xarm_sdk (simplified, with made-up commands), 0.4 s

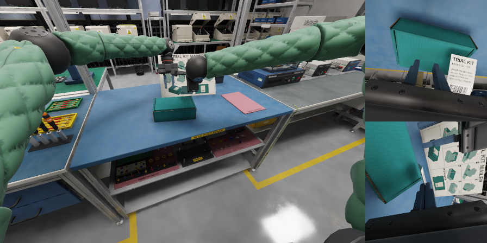R 785 -139 185, 77 -1 -64, 64 -1 77, 0. L 859 -37 156, -42 0 -91, -1 -100 1, 30. Base. Head -8 38. Camera 149 -14 457, 77 -11 -62, -14 -99 0
right.set_servo_cartesian([785.2, -138.7, 185.0, 129.6, 0.1, 89.0])
right.set_gripper_position(0)
left.set_servo_cartesian([859.0, -37.1, 155.7, 179.5, 25.1, -0.9])
left.set_gripper_position(232)
base.move(0.0, 0.0, 0.0)
head.move(-8.0, 38.0)

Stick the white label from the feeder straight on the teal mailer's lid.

right.set_servo_cartesian([785.2, -55.8, 177.0, 129.7, 0.1, 89.1])
left.set_servo_cartesian([858.8, -37.1, 155.5, 179.5, 25.1, -0.9])
base.move(-0.1, 0.0, 0.0)
